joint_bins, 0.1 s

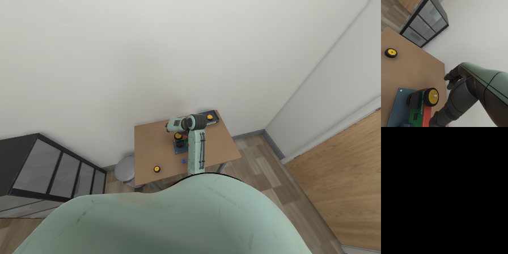R joints -25 9 125 33 -102 -65, 458 296 194, 33 8 -94, -17 99 3, 96, tips 19 -8 149, 28 121 151, 6 93 148, -13 49 80. Torso joints 634. Base. Head 26 54. Camera 96 32 854, 53 26 -81, 44 -90 0

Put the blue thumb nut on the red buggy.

128 128 128 128 128 128 255 128 128 128 128 128 128 129 128 128 128 128 128 128 128 128 128 128 128
